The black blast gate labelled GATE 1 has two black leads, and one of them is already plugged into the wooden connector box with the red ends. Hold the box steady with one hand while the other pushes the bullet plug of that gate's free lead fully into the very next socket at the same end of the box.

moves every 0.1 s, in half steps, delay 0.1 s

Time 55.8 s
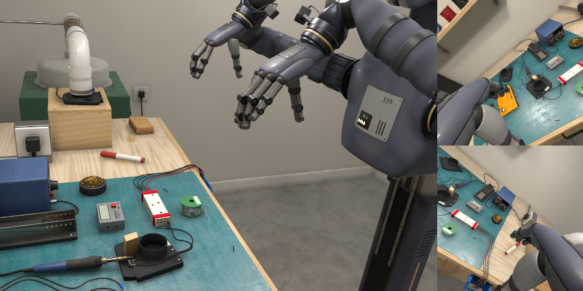C523 R502558506500600500406500465096t515488623i521606624m504606625r487607622l472604602e527542589 L525555417500600500594500535096t515512623i521394624m504394625r487393622l472396602e599538370

hold
Lm500502500
Li498500500m500519499r500511501l500502501
Li496500500m500544485r500542494l502524507
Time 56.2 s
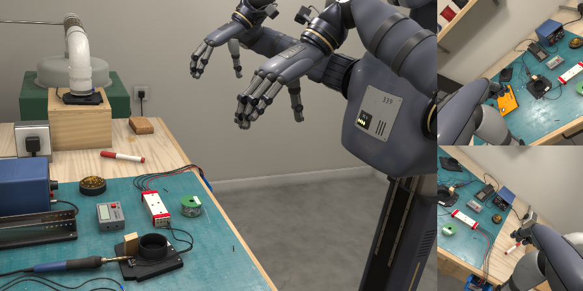C523 R502558506500600500406500465096t515488623i521606624m504606625r487607622l472604602e527542589 L525555417500600500594500535096t515512623i521394624m504395625r487393622l472396602e599538370

Li495500500m501555462r502563467l506554496
Lm502541456r503551448l507561468
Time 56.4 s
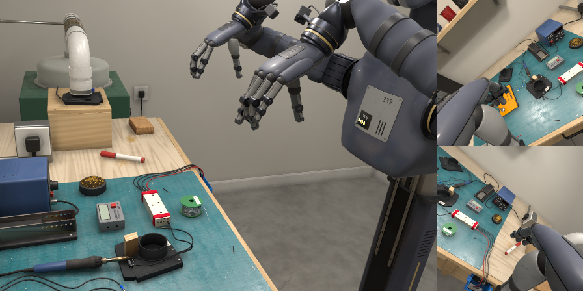C523 R502558506500600500406500465096t515488623i521606624m504606625r487607622l472604602e527542589 L525555417500600500594500535086t515512623i518395624m504428617r487422620l473411608e599538370

Li498500500m502518469l504538454
Lm501504487l502511463
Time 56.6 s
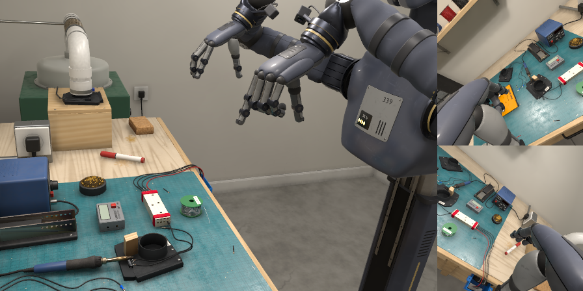C523 R502558506500600500406500465096t515488623i521606624m504606625r487607622l472604602e527542589 L525555417500600500594500535072t515512623i516396624m505455585r490460581l478459587e599538370

L500500500m500501494l500500484
Lm500500495r500500495l501499495
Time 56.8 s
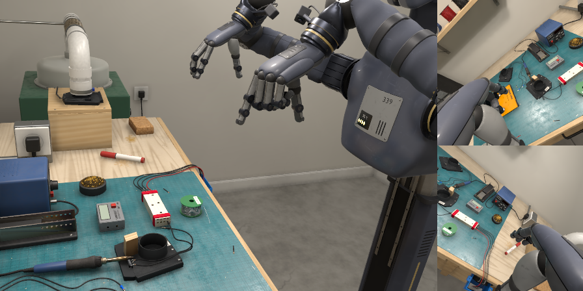C523 R502558506500600500406500465096t515488623i521606624m504606625r487607622l472604602e527542589 L525555417500600500594500535072t515512623i516395624m506456578r490460571l479461563e599538370

Ll500500498
Ri501500500r500489501l500498501 Lr500500498
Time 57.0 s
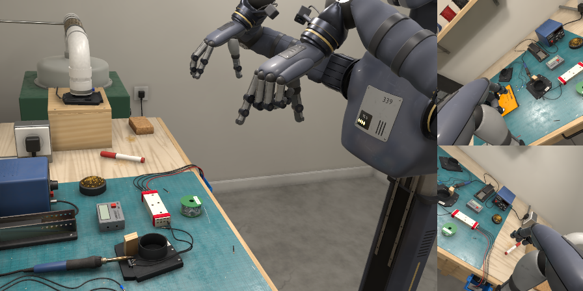C523 R502558506500600500406500465096t515488623i521606624m504606625r487607622l472604602e527542589 L525555417500600500594500535072t515512623i515395624m506456574r490460567l479461560e599538370

Ri502500500m501500500r500458494l502476507 Lr500499499
Ri502500500m502500500r502437467l506446496
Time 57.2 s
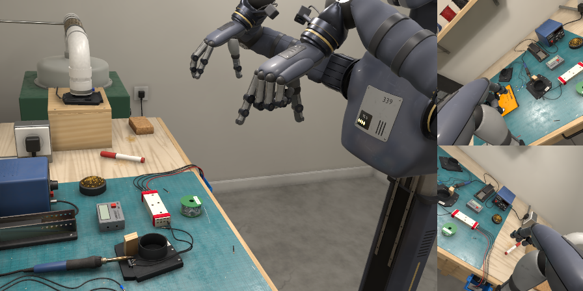C523 R502558506500600500406500465096t515488623i522605624m504606625r487590622l472598605e527542589 L525555417500600500594500535072t515512623i515394624m506456574r490460567l479461560e599538370

Rm502500500r503449447l507439468
Rr502476456l505461455
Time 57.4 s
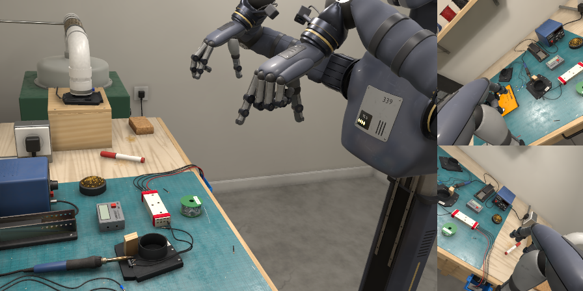C523 R502558506500600500406500465096t515488623i523605624m506606625r489543591l477550598e527542589 L525555417500600500594500535072t515512623i515394624m506456574r490459566l479461560e599538370

Rl501489465
Rr500500496l500501484
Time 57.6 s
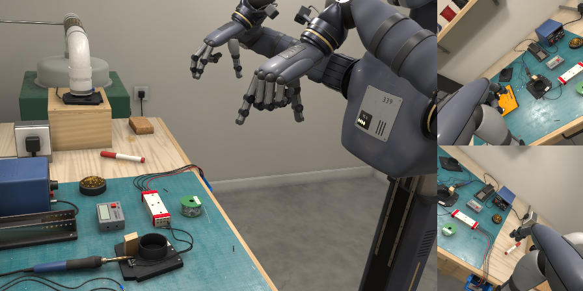C523 R502558506500600500406500465096t515488623i523606624m506606625r490539572l479538570e527542589 L525555417500600500594500535072t515512623i515394624m506456574r490459566l479461560e599538370

Rt500501500i501498501m500499500r500501496 Lt500499500i500501500
R493506491498500500500t500509501i500488501m500491500r500501496l501500497 Lt500491502i500509502
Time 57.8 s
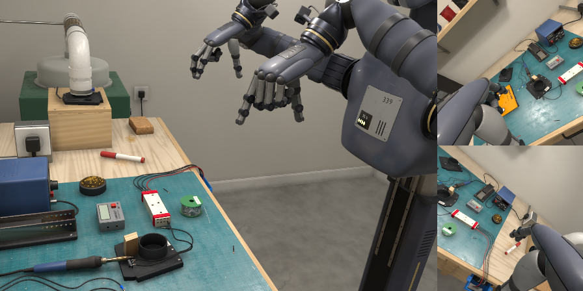C523 R502558506500600500406500465096t515488623i523605624m506606625r490539569l478539562e527542589 L525555417500600500594500535071t515512623i515395624m506456574r490459566l479461560e599538370

R479518479494500497500t500511501i500486501m500488500 Lt500488501i500512501
R464530465490498497500t500515501i500488500m500488500 Lt500486499i500515496
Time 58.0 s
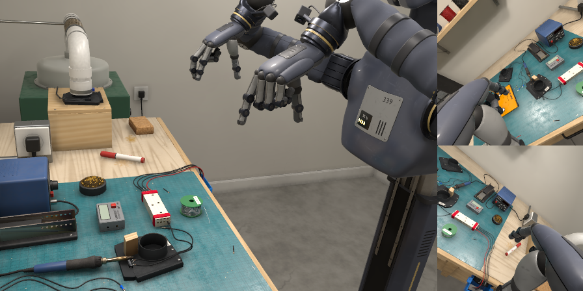C523 R500560504501600498406500465086t515495624i523594626m506599625r490540567l479539560e526543588 L525555417500600500594500535060t515505625i516403625m506456574r490459566l479461560e599538370

R453540456488498496500t500512500i500490499m500488500 Lt500489495i500512492
R446550449485500494500t500512500i500490500m500488500 Lt500489489
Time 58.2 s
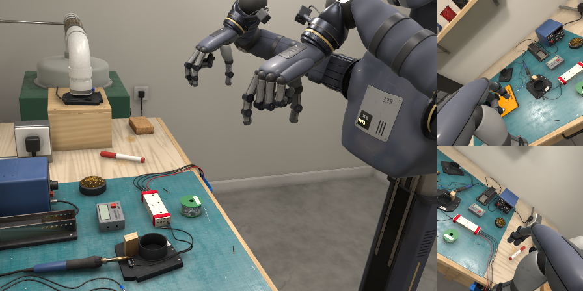C523 R495564499503600494407500464071t515504624i523589625m506592625r490540566l479539560e524546586 L525555417500600500594500535046t515496623i516413621m506456574r490459566l479461560e599538370

R443556444481500493500t500507500i500495500m500494500 Lt500495494i500505492
R441560442481498493500t500505500i500497500m500495500 Lt500497494
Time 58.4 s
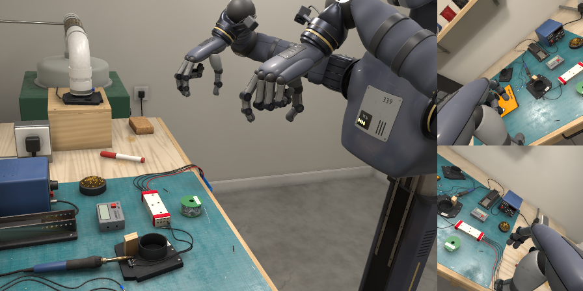C523 R489570492506599487407501464059t515510624i523583625m506585625r490540566l479539560e522550583 L525555417500600500594500535039t515490616i516416617m506456574r490459566l479461560e599538370

R443564442479498493500t500504500i500498500m500499500l500500499e485540476 Lt500498499i500502500
R445570444477500493500t500509500i500495500m500496500r500501498l500500498e487542476 Lt500493497i500505500m500500498r500500498l500500498
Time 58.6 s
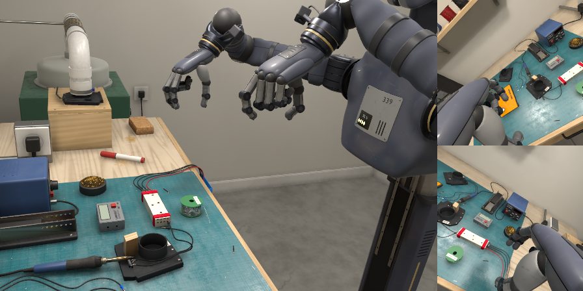C523 R484576487508598482407501463057t515511624i523583625m506584625r490540566l479539560e521553581 L525555417500600500594500535038t516490615i516418614m506456574r490459566l479461560e599538370

R448572447477500493500t500503500i500498500m500498500r500500499l500500499e489542476 Lt500498499i500502499m500501500r500500499l501500500
R452576447477498493500t500498500i500501500r500500501 Lt500496499i500504497m500500499r500500498l500500499
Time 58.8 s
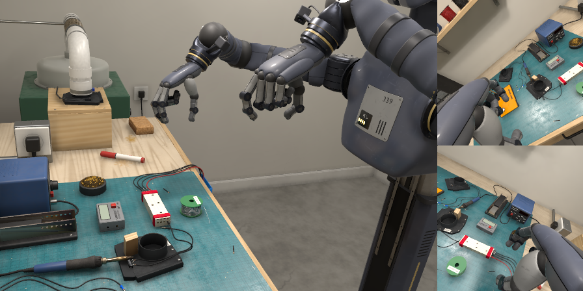C523 R477586479513595472407501462049t515516624i523579625m506582625r490540565l479539559e519559577 L525555417500600500594500535032t516486614i516421614m506456573r490459565l479461559e599538370

R456580450475498493500r500500501l500500501 Lt500495500i500505498m500500497r500500497l501500497
R464584455471498490500 Lt499502498i499497499m500500501r500500501l500500501
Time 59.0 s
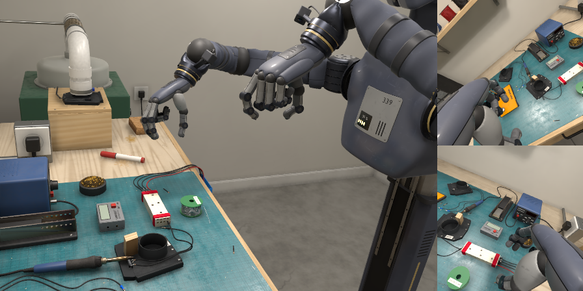C523 R472594473516592464408501461053t515513624i523581625m506582625r490540566l479539559e518565574 L525555417500600500594500535030t515484614i516423613m506456572r490459564l479461558e599538370

R471588460471498490500 Lt500504498
R480584467475500493500 Ll500500502
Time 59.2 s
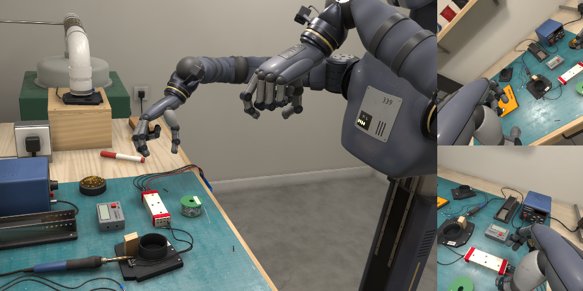C523 R469604468521587454408501460054t515512624i523582625m506582625r490540566l478539560e518572572 L525555417500600500594500535033t515486612i515420612m506457574r490460565l479461559e599538370

R489574474481500493500
R494558483488500496500 Lt500501500
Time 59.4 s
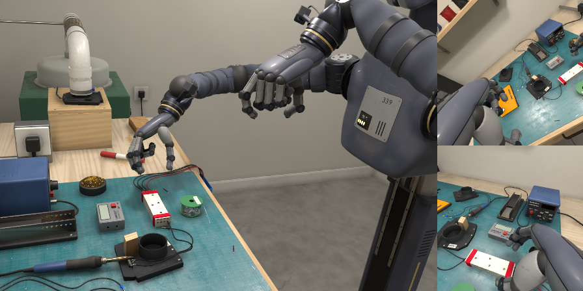C523 R468611465523583449408501460054t515512624i523582625m506582625r490540566l478539560e518576571 L525555417500600500594500535035t515488612i515419612m506457574r490460566l479461560e599538370

R499542490494500499500
R501526494
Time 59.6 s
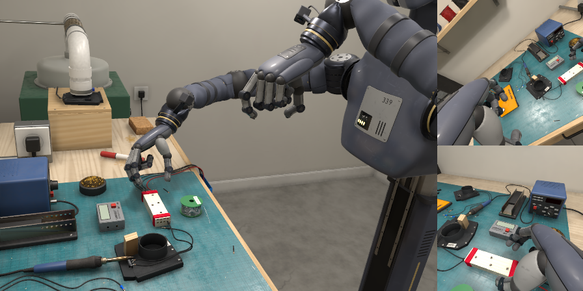C523 R468617463524581446408500460054t515512624i523582625m506582625r490540566l478539560e519581569 L525555417500600500594500535036t515488612i515418612m506457574r490460566l479461559e599538370

hold
hold
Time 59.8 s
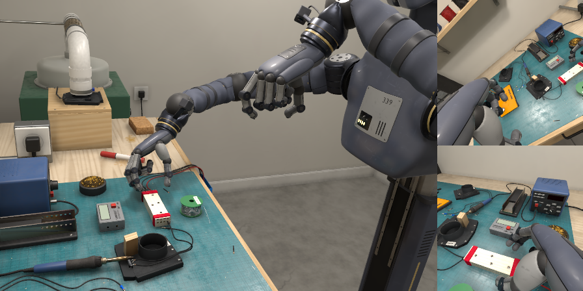C523 R468619463524581446408500460054t515512624i523582625m506582625r490540566l478539560e519582569 L525555417500600500594500535036t515488612i515418612m506457574r490460566l479461559e599538370

R502500500e500494502 Lt500499499i501501499
R501510496e498494498 Lt501491495i502509496
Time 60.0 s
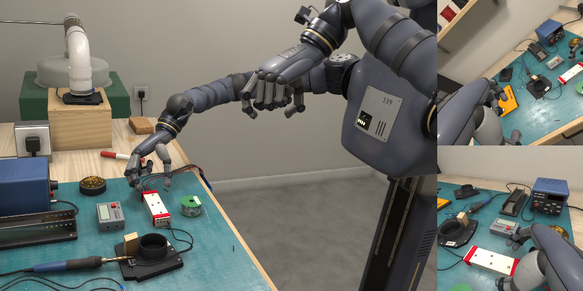C523 R468619463524581446408500460054t515512624i523582625m506582625r490540566l478539560e519582569 L525555417500600500594500535036t515488612i515418612m506457574r490460566l479461559e599538370

R499522492e499504492 L498502502t502488495i502512496
R501528490e501514490 L483512508500492500500i501510497
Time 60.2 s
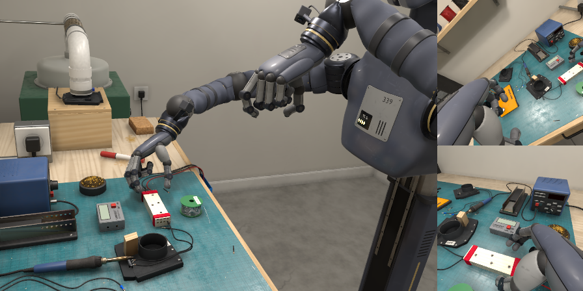C523 R468621462524581446408500460054t515512624i523582625m506582625r490540566l478539560e519582568 L525555417500600500594500535025t516481608i517426609m506457574r490460566l479461559e598538370

R501528492500502500500t500505500i500496500m500496500 L466524516500486500500t501490499i501509499
R501526496i500495500m500495500 L450538524500480500500
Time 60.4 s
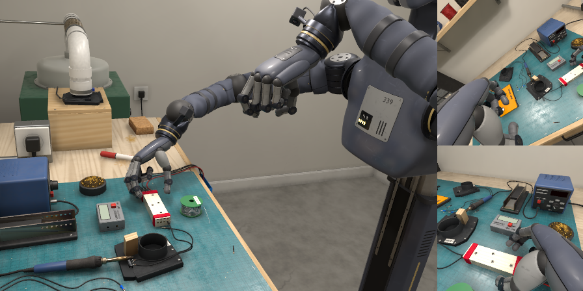C523 R468624461523581446408500460053t515513624i523581625m506581625r490540566l478539560e520584567 L521558419500600500592500540017t517476607i517431608m506457574r490460566l479461559e595538372

R500520500t500505500i500495500m500495500 L440548528500472500500t501494500i501505500
R498510500t500504500i500495500m500495500 L435558532500466500500t500495500i500504500
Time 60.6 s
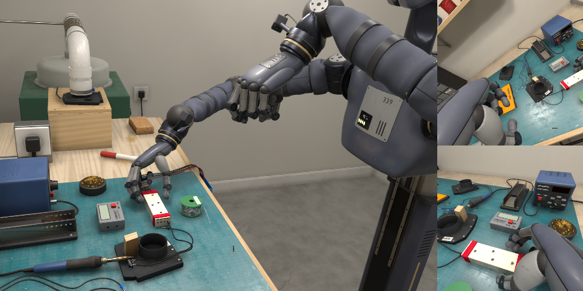C523 R468626461523581446408500461046t515516624i523577625m506577625r490540566l478539560e520585567 L515563422500600500587500550010t517471607i518435608m506457574r490460566l479461559e588538377

Rt500504500i500495500m500495500 L431564533500464500500t500501498i501505498m500500499r500500499
Rt500504500i500495500m500495500 L433568532500464502500t500502500i500502500m500499500r499500500
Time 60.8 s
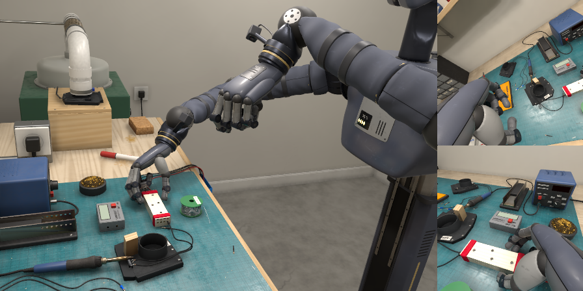C523 R468627461523581446408500461040t515519624i523574625m506574625r490540566l478539560e520585566 L507570426501600501579499561007t517469607i518437608m506457574r490460566l479461559e580540383

Rt500504500i500495500m500495500 L438570530498462502500t500501499i500502499
Rt500504500i500495500m500495500 L444570527498462502500t501494497i501507497m500500498r500500498l500499498e443520563
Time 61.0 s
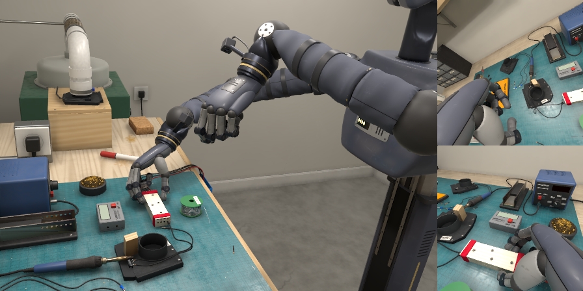C523 R468627461523581446408500461036t515520624i523572625m506572625r490540566l478539560e520585566 L501576428500600500572500569009t517471606i518438607m506456574r490460566l479461559e576542386

Rt500504500i500495500m500499500 L448568526500464500500t500498500i500499500m500500501r500500501l500499500
Rt500505499i500497499m500497499 L455568522500464500500t500497500i500502500m500501500r501500500
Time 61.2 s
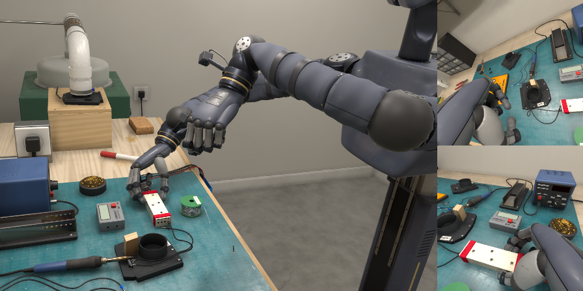C523 R468627461523581446408500461033t515522625i524570626m506570626r490540566l478539560e520585566 L494586432501600500558500581003t518467605i519442606m506457573r490460565l478460558e567546397

Rt501519495i499491497m500491496r500500498l501500498 L461572519500462502500t499501502i499496502m500500501r500500501l500500501
R496500503t503531490i498485496m500484494r500500497 L466572516500462502500t500501501
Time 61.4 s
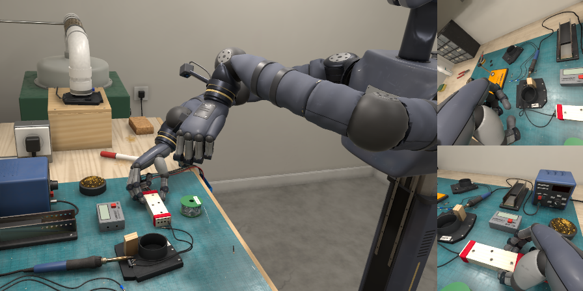C523 R468627461523581446408500461033t515522624i524570625m506570626r490540566l478539560e520585566 L490592433501600500549499587004t518467606i518440607m506457574r490460566l478460559e564548400

R487500506500502500500t503534487i498483495m500483493l501501497 L470574514500464502500
R481500508500504500500t503534487i498482495m499483494r500500497 L474574513500464502500
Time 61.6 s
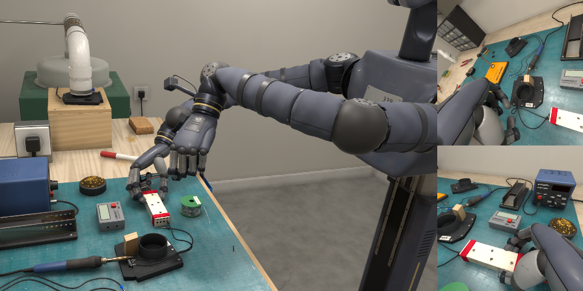C523 R467627461523581446408500461030t516524624i523569625m506569625r490540564l479539558e520585566 L487600435500600500536500593005t517468606i518439608m506457574r490460566l478460559e560553407

R479500509500504500500r500500497l501500498 L480574512500464500500e478536564
R479500507t503534487l500500498 L487570506498466500500
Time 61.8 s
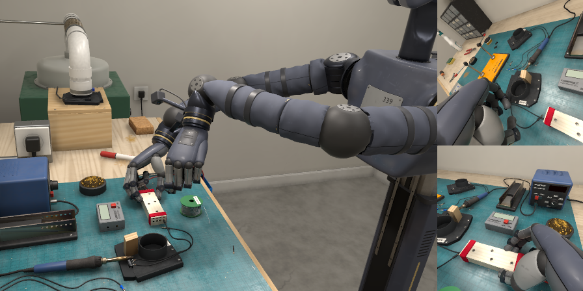C523 R464627462522581446407500463030t516524624i524569625m506569625r490540562l479540556e520585566 L483610437500600500519499598006t518468606i518438608m506457574r490460566l478460559e556559418

R483500506500502500500r500500497l500500498 L491564505498470502500
L494552501500482502500
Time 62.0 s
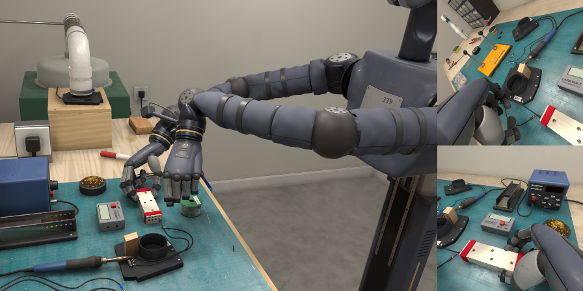C523 R463627463522581446407500463030t516524624i524569625m506569625r490540561l479540555e520585565 L483616437500600500510500600006t518468606i518438608m506457574r490460566l478460559e555561421

Rr500501497l500501498 L496538499
R500500500 L500518500
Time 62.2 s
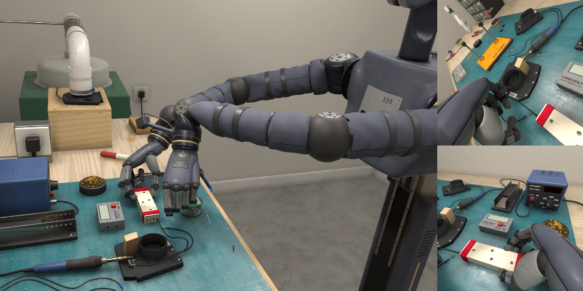C523 R462627463522581445407500463030t516524624i523569625m506569625r490540559l479540554e519585565 L482622437500600500504500600006t518468606i518438608m506457574r490460566l478460559e555566426

L502506500500500500500
Rr500501498l500501498 L500500500
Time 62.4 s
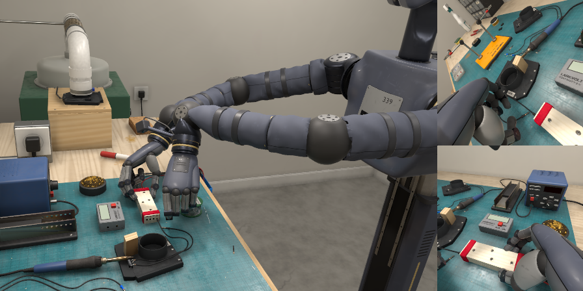C523 R462627463522581445407500463030t516524624i523569625m506569625r490541558l478541553e519585565 L482623437500600500504500600006t518468606i518438608m506457574r490460566l478460559e555567426

hold
L500500500
Rr499501499 L500510498500502500500
L500522498
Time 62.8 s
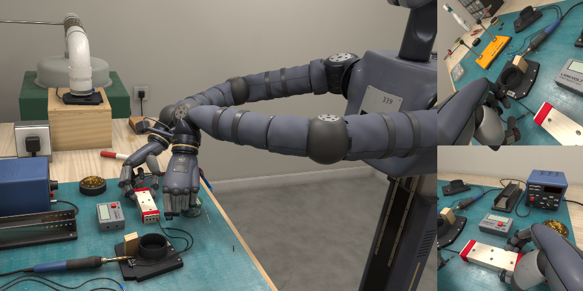C523 R462627463522581445407500463030t516524624i523569625m506569625r490542556l478542551e519585565 L482623437500600500504500600006t518468606i518438608m506457574r490460566l478460559e555567426

L498530498500502500500
L498530498
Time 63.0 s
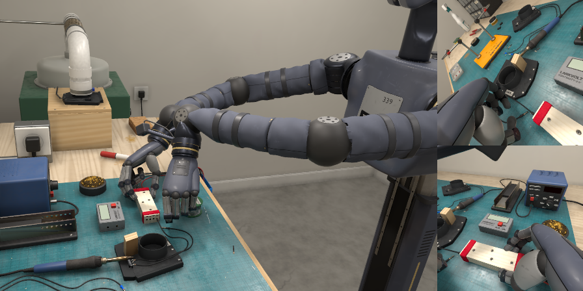C523 R462627463521581445407500463030t516524624i523569625m506569625r490542556l478542551e519585565 L482625437500600500505500600006t518468606i518438608m506457574r490460566l478460559e555568426

L500528500
L500524500
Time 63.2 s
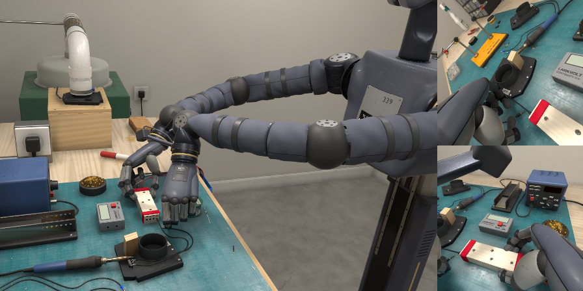C523 R462627463522581445407500463030t516524624i523569625m506569625r489542556l478542551e519584565 L482629437500600500506500600006t518468606i518438608m506457574r490460566l478460559e555570426

L500518500
L502512500
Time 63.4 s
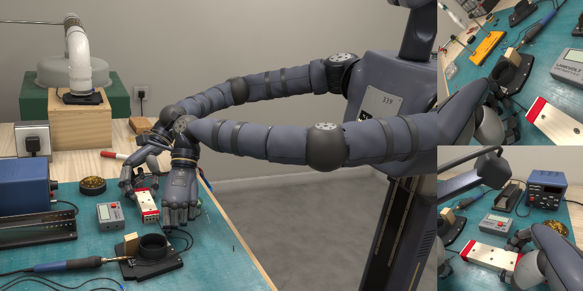C523 R462627463522581445407500463030t516524624i523569625m506569625r489542556l478542551e519584565 L482632437500600500506500600006t518468606i518438608m506457574r490460566l478460559e555572427

hold
L500502500
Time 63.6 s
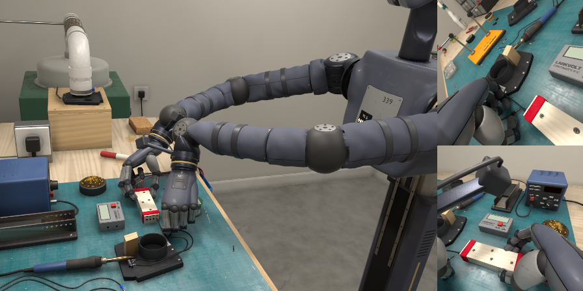C523 R462627463521581445407500463030t516524624i523569625m506569625r489542556l478542551e519584565 L482633437500600500506500600006t518468606i518438608m506457574r490460566l478460559e555572427

hold
hold
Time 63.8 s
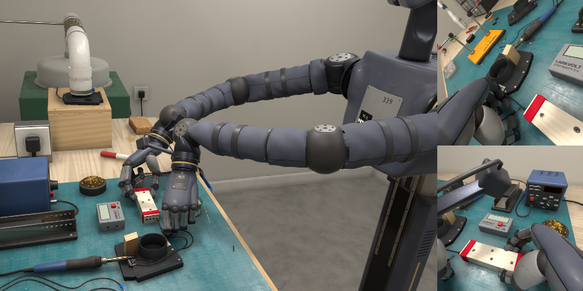C523 R462627463521581445407500463030t516524624i523569625m506569625r489542556l478542551e519584565 L482633437500600500506500600006t518468606i518438608m506457574r490460566l478460559e555572427

hold
L500502500
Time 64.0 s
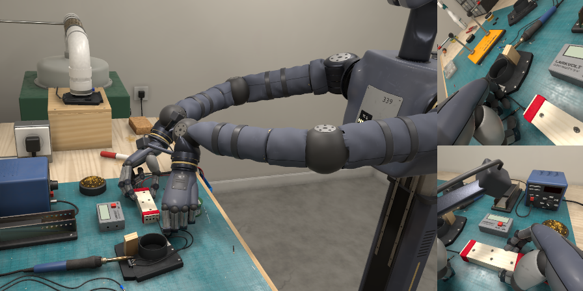C523 R462627463521581445407500463030t516524624i523569625m506569625r489542556l478542551e519585565 L482633437500600500506500600006t518468606i518438608m506457574r490460566l478460559e555572427

L498502500t500496500i501504500
Lt500495500i501505500
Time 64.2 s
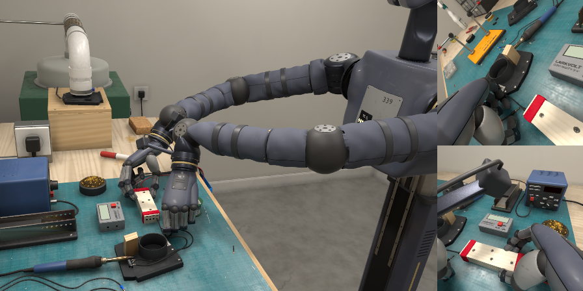C523 R462627463521581445407500463030t516524624i523569625m506569625r489542556l478542551e519585565 L482633437500600500506500600006t518468606i518438608m506457574r490460566l478460559e555572427

hold
Li500505500
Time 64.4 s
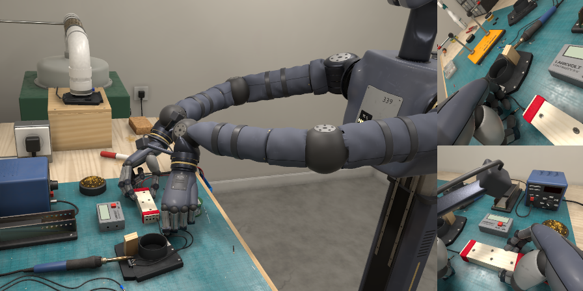C523 R462627463521581445407500463030t516524624i523569625m506569625r489542556l478542551e519585565 L482633437500600500506500600000t518465606i519442608m506457574r490460566l478460559e555572427

Lt500499500i500505500
Rt502533487r500501500 Lt500499500i501505500
